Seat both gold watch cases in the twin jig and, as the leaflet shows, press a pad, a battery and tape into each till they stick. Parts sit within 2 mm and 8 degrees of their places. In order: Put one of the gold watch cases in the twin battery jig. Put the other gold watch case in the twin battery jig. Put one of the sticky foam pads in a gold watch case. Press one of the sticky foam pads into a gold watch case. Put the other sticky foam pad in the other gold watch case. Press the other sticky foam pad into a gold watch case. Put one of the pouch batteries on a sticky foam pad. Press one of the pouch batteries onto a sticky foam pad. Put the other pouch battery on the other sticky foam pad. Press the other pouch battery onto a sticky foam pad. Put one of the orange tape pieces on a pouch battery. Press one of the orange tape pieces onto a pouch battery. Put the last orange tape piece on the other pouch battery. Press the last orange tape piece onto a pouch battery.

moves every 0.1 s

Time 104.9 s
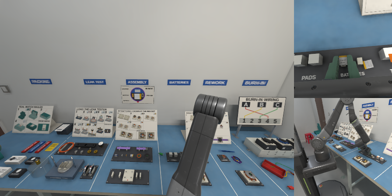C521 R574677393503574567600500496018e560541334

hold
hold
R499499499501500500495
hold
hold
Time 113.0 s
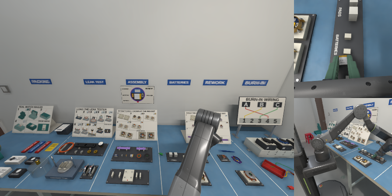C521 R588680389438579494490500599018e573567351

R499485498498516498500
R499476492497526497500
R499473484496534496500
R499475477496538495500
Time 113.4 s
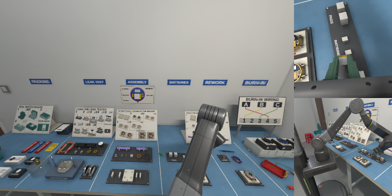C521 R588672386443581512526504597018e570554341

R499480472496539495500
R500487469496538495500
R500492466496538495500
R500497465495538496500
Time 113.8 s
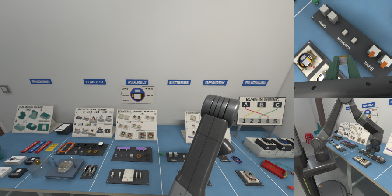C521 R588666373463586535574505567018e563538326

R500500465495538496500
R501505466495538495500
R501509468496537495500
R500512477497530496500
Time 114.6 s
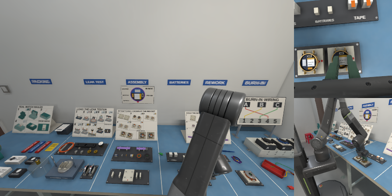C521 R589671356502591541600500497018e556530317

R499499500500500500500
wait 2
R500503500
R500507500
R499507500
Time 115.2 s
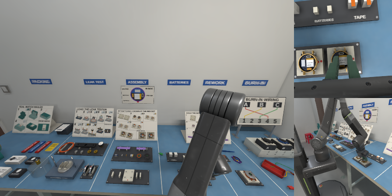C521 R589672356502591541600500496018e557531318

R499504500500501500500
hold
R499500500500500500510
R499500500500500500508
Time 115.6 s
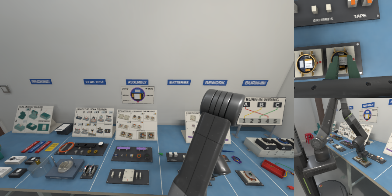C521 R589674356502591541600500496018e558532319

hold
R499499500
hold
hold
R509499502
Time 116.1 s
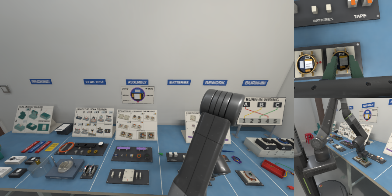C521 R589674356502591541600500496026e558532319

R517499503
R513501502
R504502500
R499502500
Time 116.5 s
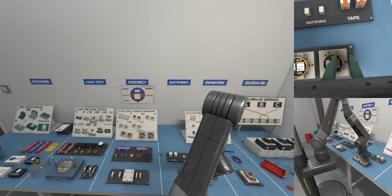C521 R594674357502591541600500496026e561534320

hold
R499501500
hold
hold
R499502500
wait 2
R499497500
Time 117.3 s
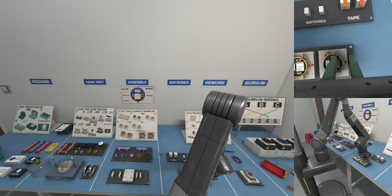C521 R594675357502591541600500496025e561534320

R499491501500500500494
R499482505501500500500
R501477511503500500500
R504479525504500499500
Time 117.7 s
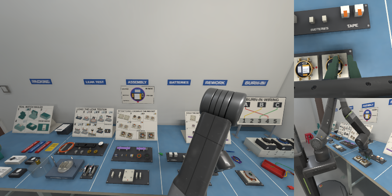C521 R595668360502591542600500496019e557530317

R506485539505500499500
R507492547505500500500
R507498548506500500500
R507505547506500500500
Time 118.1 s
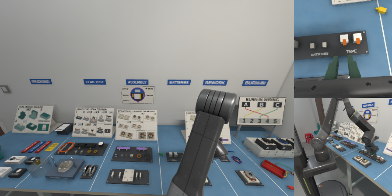C521 R598665381502587550600500496019e556533323

R507510543506500500500
R505514531505500499500
R502515516
R500509505
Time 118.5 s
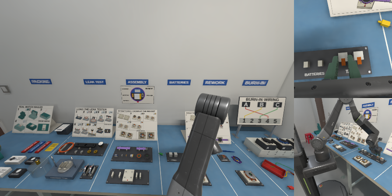C521 R600671392502584554600500496019e560540331

R500503500501500500500
hold
R499499499
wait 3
R498499500
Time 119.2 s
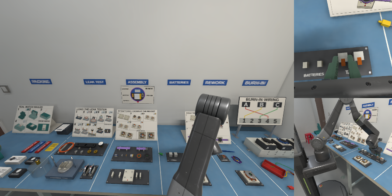C521 R600671392502584554600500496019e561540332

hold
R499499499
hold
hold
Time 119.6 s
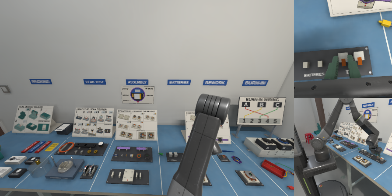C521 R600671392502584554600500496019e561540332

R499504499
R499508498
R500507498
R500504499
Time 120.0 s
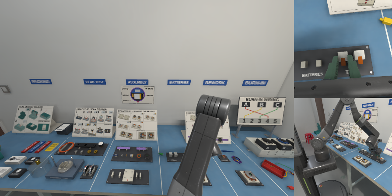C521 R600674392502584554600500496019e562542333

hold
hold
R499499499500500500488
hold
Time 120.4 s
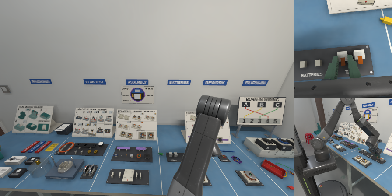C521 R600674392502584554600500496019e562542333

hold
R499499500
hold
hold
R499499499500500500497
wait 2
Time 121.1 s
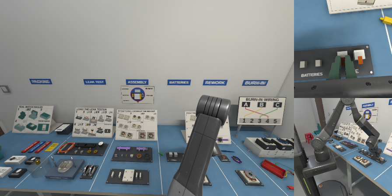C521 R600674392502584554600500496008e562542333

R499494499503505500500
R498489497507511500500
R493483492510519500500
R489480486510527500500
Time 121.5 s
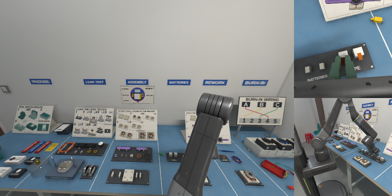C521 R598669390515578561597502475008e560538329

R483482479505532503500
R477486474500533506500
R472491471499533506500
R470495468499534505500
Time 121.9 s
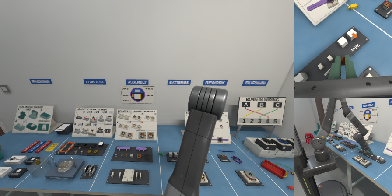C521 R589664378537579550573508432008e549530323

R468499464499536504500
R465502461499538503500
R465508462496539502500
R469513466493539502500
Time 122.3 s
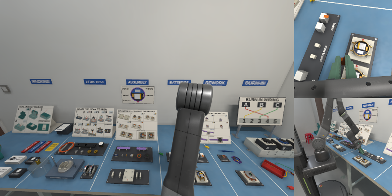C521 R577665365553581525532509406008e537527324

R478517475493532503500
R488517487494522503500
R495512495496513502500
hold
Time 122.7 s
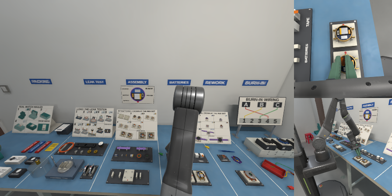C521 R570671357554584499496501400008e536531332

hold
R500500499
hold
R500502499
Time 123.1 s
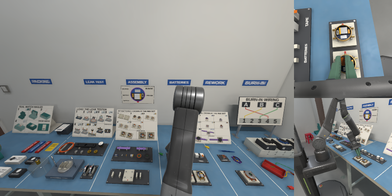C521 R570672357554584498496500400008e537531333

R500504499
R500505499
R499503499500500500512
R499501499
